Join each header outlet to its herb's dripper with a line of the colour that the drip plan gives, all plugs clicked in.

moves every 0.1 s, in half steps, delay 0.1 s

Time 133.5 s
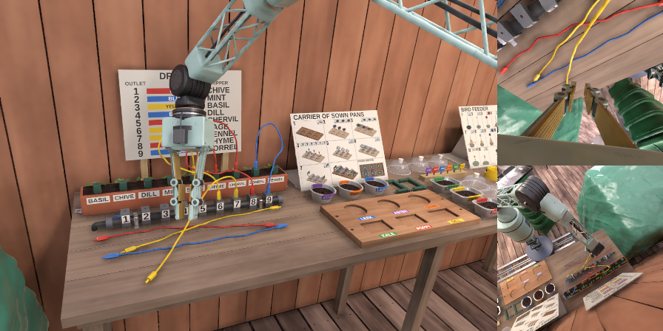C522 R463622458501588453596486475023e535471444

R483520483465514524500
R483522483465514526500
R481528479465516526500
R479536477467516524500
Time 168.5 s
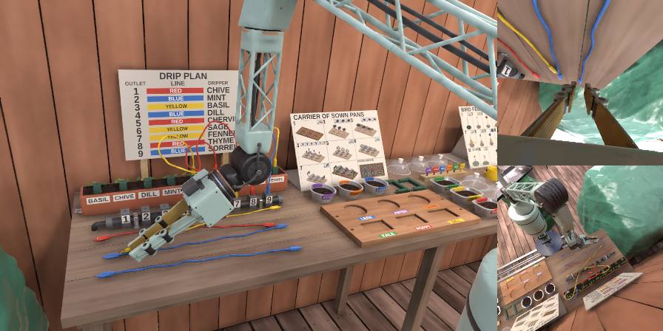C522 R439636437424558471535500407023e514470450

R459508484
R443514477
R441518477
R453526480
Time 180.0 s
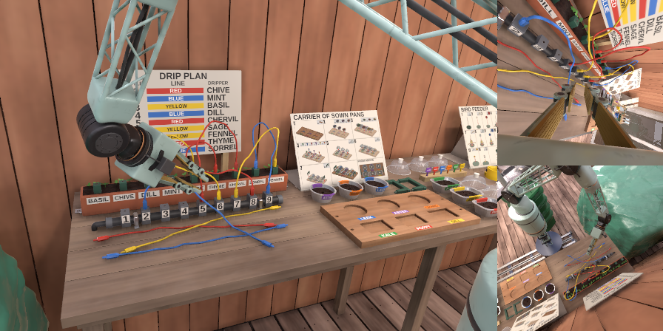C522 R469610480550561561547421540024e484459401

R536520500473514475500
R538520500471514479500
R536518500469516482500
R534518500467516484500
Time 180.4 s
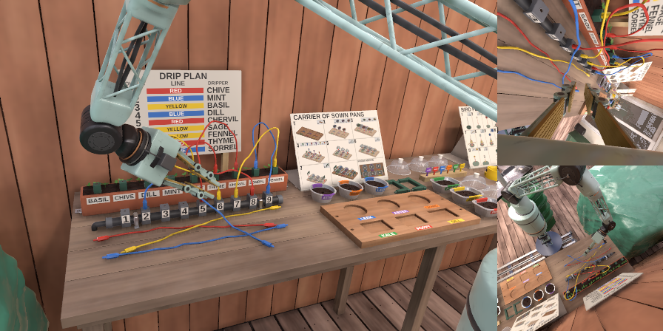C522 R476614480566561544537423552024e483468409

R532520502467514486500
R532518500466514490500
R532518500464514492500
R530518501462514494500
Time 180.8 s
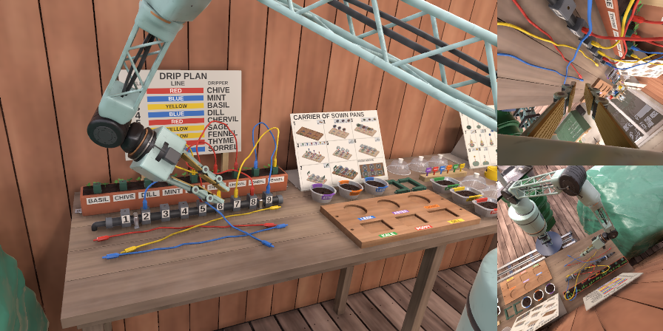C522 R483618479575562522536434566024e485476420

R528520501462514496500
R528518499464514500500
R526518499464512502500
R526520499464512504500
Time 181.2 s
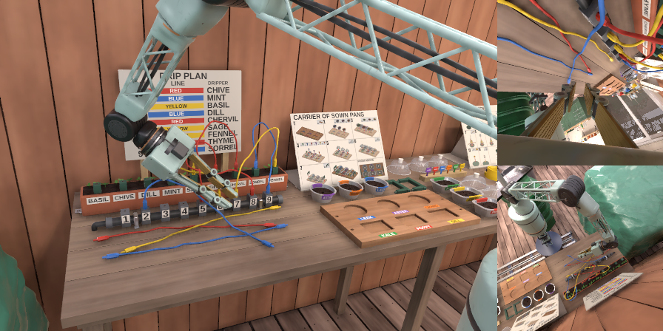C522 R489621479578562498541452578024e489484432

R524520501462512504500
R524520501464512506500
R524522501464512508500
R528528499463512510500
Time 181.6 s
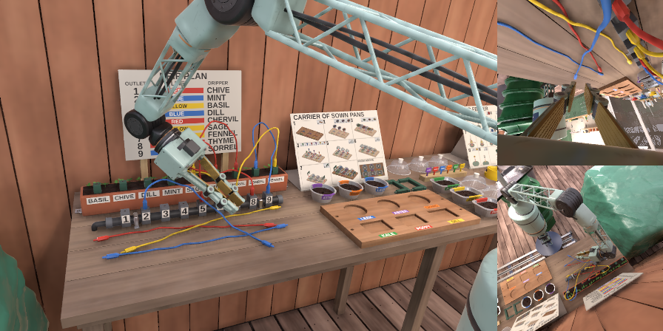C522 R494625479575561475548475584024e495492443

R530536499466512508500
R530540499476510505500
R528542499486508503500
R518526499
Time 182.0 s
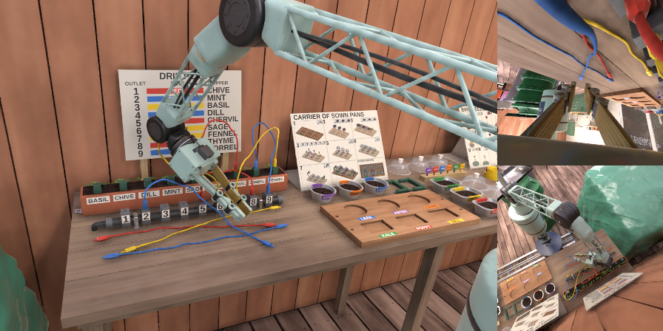C522 R500632479569558456555497584024e502503454

R508510500
hold
hold
hold
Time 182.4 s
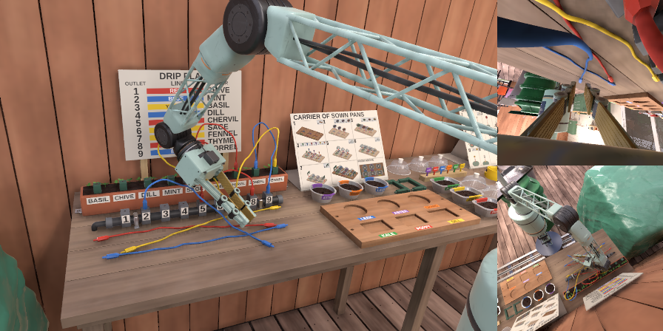C522 R502635479568557454557500582024e503505456

hold
hold
hold
R519504487498502498500
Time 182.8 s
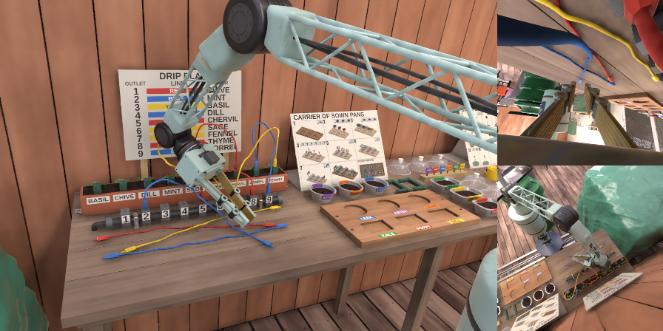C522 R502635479568557454556500583024e503505456

R537510474
R550514466500504500500
R550516466
R541526474500504500500
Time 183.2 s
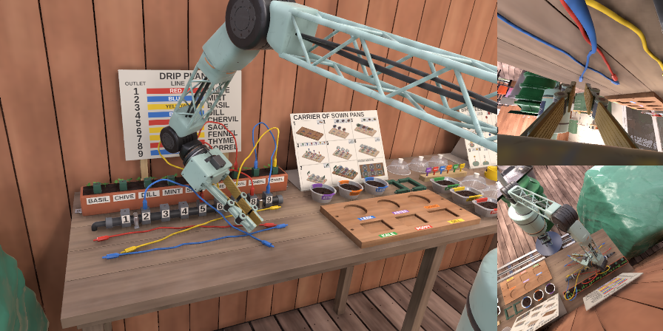C522 R509637475568556452558500582024e505502457

R529536481
R516536491
R508526494
R502514498
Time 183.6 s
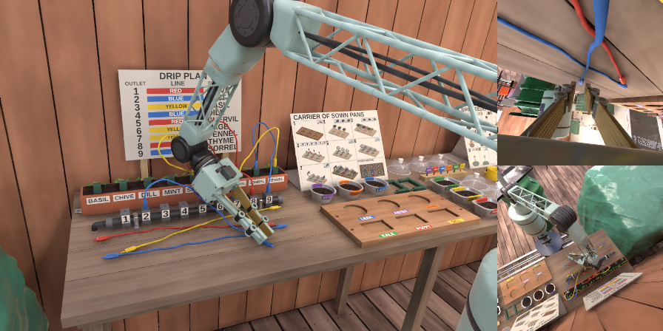C522 R516644470567556451559500581024e506503458

hold
hold
R500500502500500502476
hold
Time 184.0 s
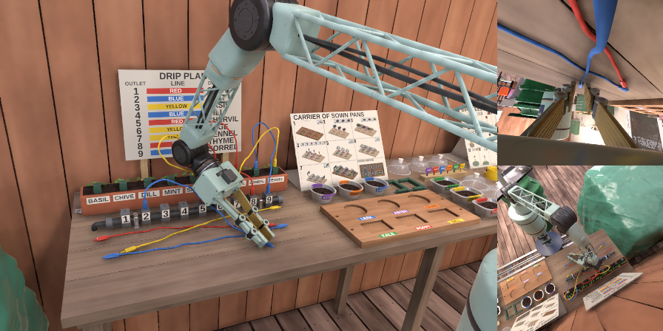C522 R516645470567556451559500581024e506504459

R500500500
hold
hold
hold
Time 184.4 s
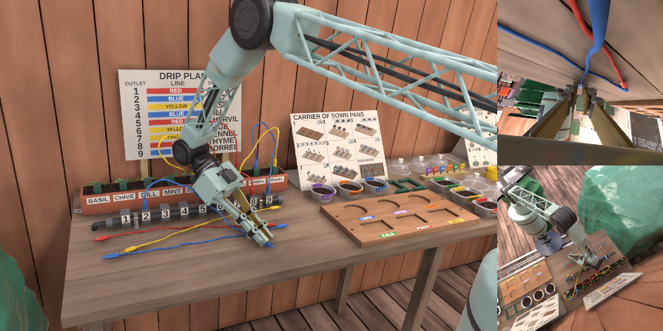C522 R516646470567556451559500581011e506503459

hold
hold
R492474506502500500500
R481450511506498500500
R469440517518494499500
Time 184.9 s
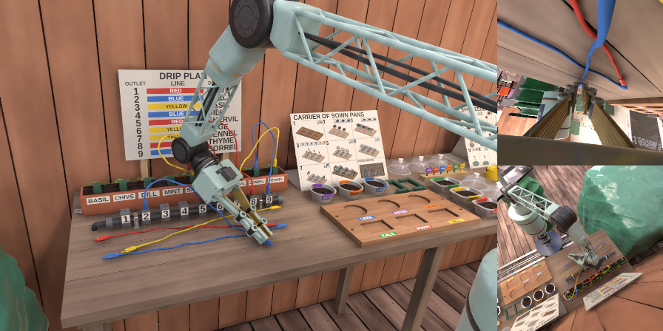C522 R515642471567557452559500581011e506502458

R465448518530490495500
R465458516536488494500
R467468514538488494500
R469474515540488496500
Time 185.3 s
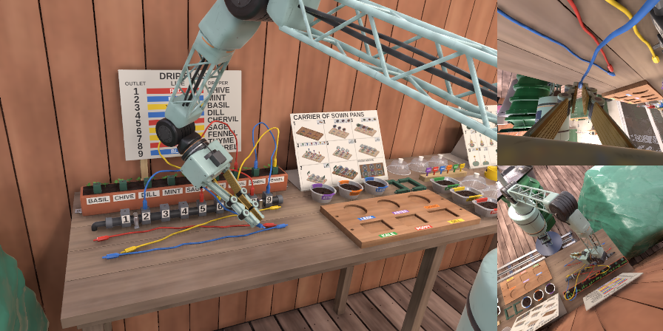C522 R508632474570564468554481582011e503489450

R467476514540488498500
R465476514540488500500
R465478516540488502500
R463480518540488506500
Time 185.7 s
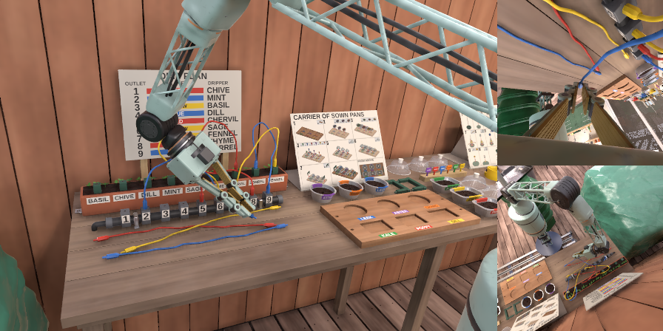C522 R501627478572568492548458577011e497478438

R461480516540488510500
R459478518539490512500
R457476518537490514500
R455476520537490518500
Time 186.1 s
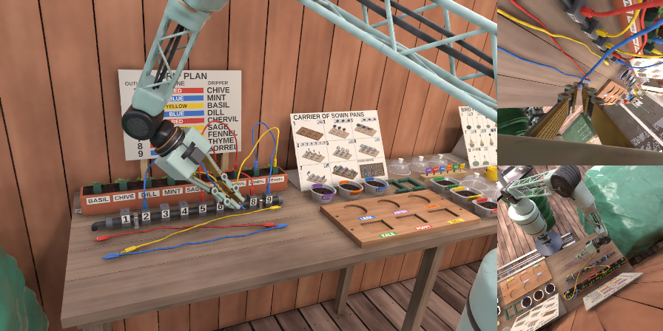C522 R493623482567572517547441565011e494469427

R455478518535492522500
R455476518533492524500
R453476520531494526500
R451474522529494529500
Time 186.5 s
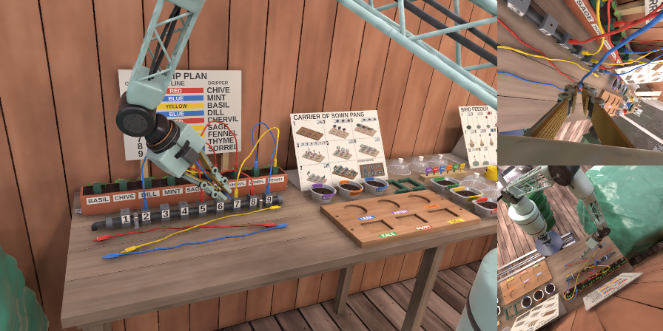C522 R484618486555574538553434553011e493459418

R451474522526496533500
R453474520522496535500
R451474522518498537500
R451476524514500539500
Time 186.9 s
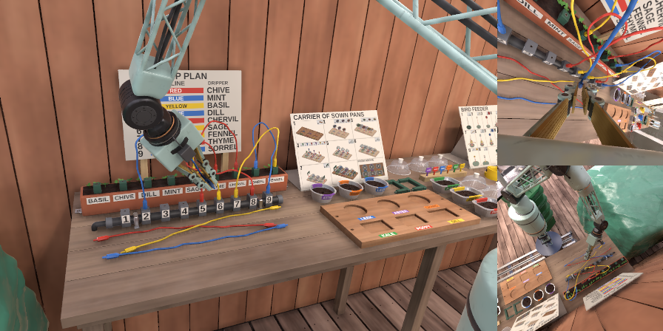C522 R473613490537577553567439542011e496450412

R449478526512500541500
R449482526510500541500
R446486529508502540500
R448494532502504542500
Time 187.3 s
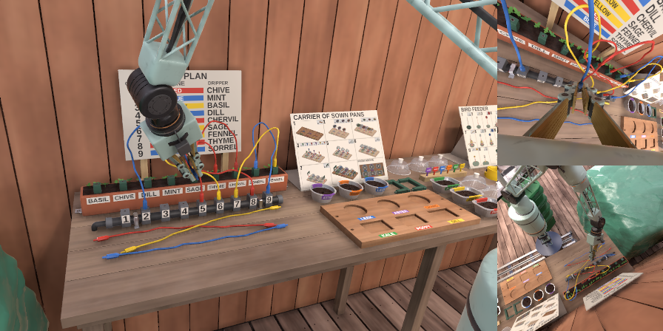C522 R462608495516579559582456536011e501442411

R450504538500506542500
R454516542496506542500
R456524548494508542500
R459528558492508538500
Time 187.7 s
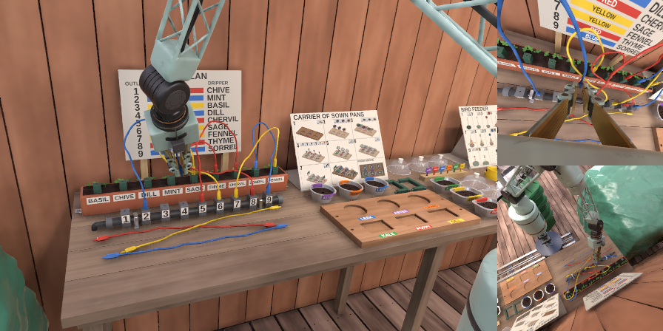C522 R452610502497581558593481531011e506441415

R461526568492506532500
R467516568497502520500
R477506557
R488500535502500504500
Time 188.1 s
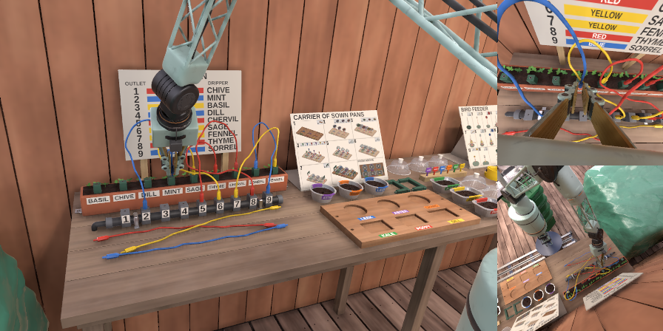C522 R444615515486583554596499527011e508447425

hold
hold
hold
hold
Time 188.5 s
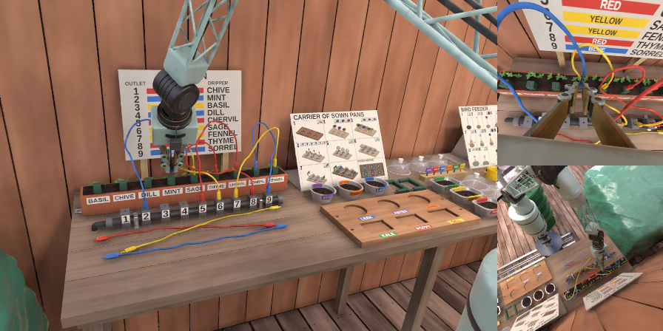C522 R443615518485582555596500527011e508449427

hold
hold
hold
R500508500502500502500
R500514502504500504500
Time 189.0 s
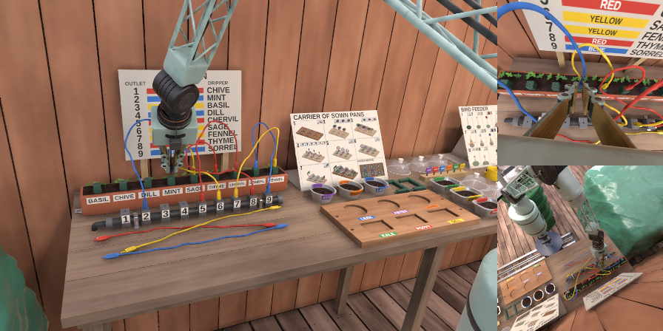C522 R443615518485582555596500527011e508449427

R498514506
R498510508
R498508506
R498508506
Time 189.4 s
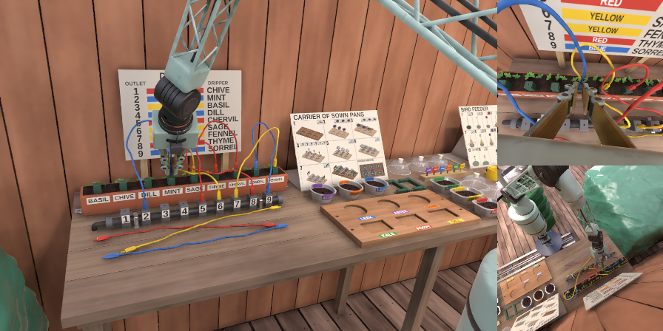C522 R443617519483581556596501526011e507451429

R500504506
R500504504
R500508502
R500516500
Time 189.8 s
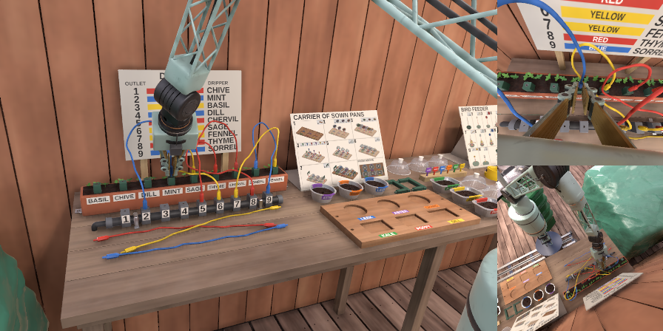C522 R443618520483581556596501526011e507452429

R500524500
R500532500
R500528500
hold
